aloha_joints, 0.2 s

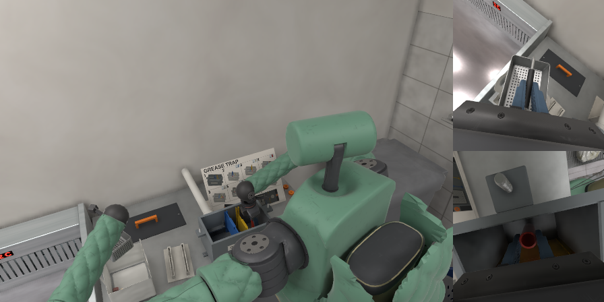R joints 70 44 -100 126 66 -90 11, 527 -139 106, -5 -18 -98, -96 27 0, 30. L joints 74 83 -79 128 52 -65 -114, 686 467 347, 62 8 -78, 20 -98 5, 12. Torso joints 833. Base. Camera -332 631 1304, 66 -49 -56, -63 -78 -6
[1.284, 1.448, -1.373, 2.238, 0.905, -1.141, -1.994, 0.11, 1.226, 0.763, -1.741, 2.197, 1.156, -1.577, 0.195, 0.27, 0.833, 0.000, 0.000, 0.000]

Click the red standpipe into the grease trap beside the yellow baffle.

[1.285, 1.449, -1.373, 2.239, 0.905, -1.141, -1.994, 0.00, 1.224, 0.761, -1.740, 2.192, 1.155, -1.570, 0.191, 0.00, 0.833, 0.000, 0.000, 0.000]
